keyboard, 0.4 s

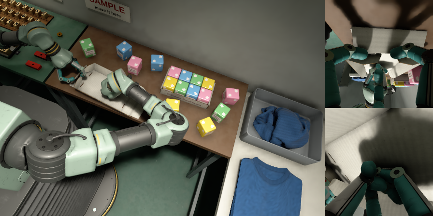R -181 915 522, -34 89 30, 10 35 -93, 38, tips 0 31 91, -19 -11 120, 16 -23 102. L -307 866 571, 46 87 -19, -8 25 97, 43, tips 0 30 133, 25 -15 132, -26 -15 133. Base. Camera 907, 8 90 44, 100 -9 0

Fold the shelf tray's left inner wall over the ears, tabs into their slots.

R> d3 s1 x15 thumb 0 -1 -1 middle 2 0 0 L> a15 f7 w23 i2 e4 j4 x1
